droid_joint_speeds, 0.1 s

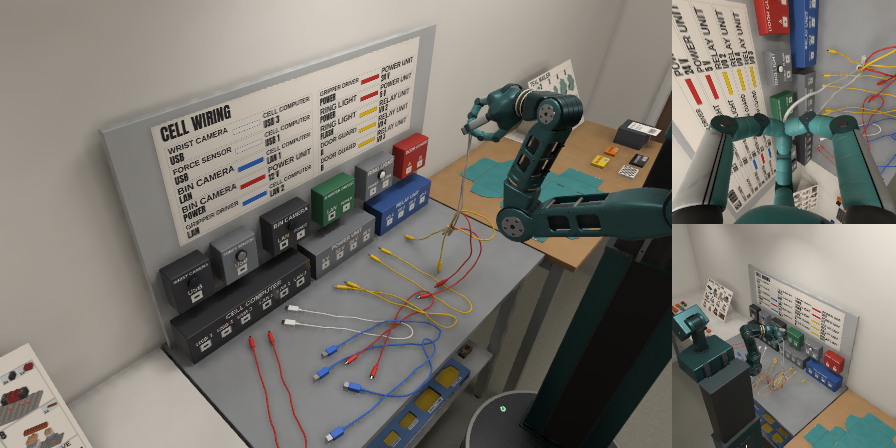R joints 92 52 138 -25 -109 -160, 13 -482 467, -5 -70 -71, 62 53 -58, 0, tips 0 -7 138, 8 4 138, -7 4 137. Torso joints 674. Base. Camera 1018 -64 976, -61 -50 -61, -64 77 1

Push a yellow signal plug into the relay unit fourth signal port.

[0.00, 0.00, 0.00, 0.00, 0.00, 0.00, 0.97, 0.000, 0.000, 0.000, 0.000, 0.000, 0.000, 0.000, 0.000, 0.000, 0.000, 0.000, 0.000, 0.00]
